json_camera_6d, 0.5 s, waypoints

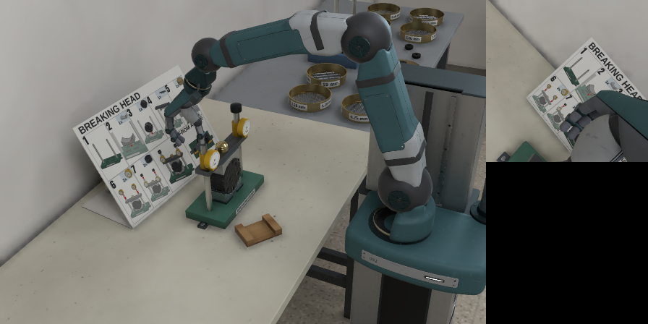R -133 -54 1475, 24 85 47, -88 -2 48, 51, tips 19 9 125, 21 75 125, 4 74 125. Base. Camera 1013, -5 -83 -56
{"arm": {"position": [-0.133, -0.054, 1.475], "rotation": [-0.419, 0.523, -0.743, -0.876, -0.019, 0.481], "gripper": 0.051, "thumb": [0.019, 0.009, 0.125], "index": [0.021, 0.075, 0.125], "middle": [0.004, 0.074, 0.125]}, "base": [0.000, 0.000, 0.000]}

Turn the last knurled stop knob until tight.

{"arm": {"position": [-0.124, -0.071, 1.500], "rotation": [-0.466, 0.511, -0.723, -0.854, -0.047, 0.517], "gripper": 0.035, "thumb": [0.015, 0.025, 0.123], "index": [0.021, 0.074, 0.125], "middle": [0.003, 0.074, 0.125]}, "base": [0.000, 0.000, -0.001]}
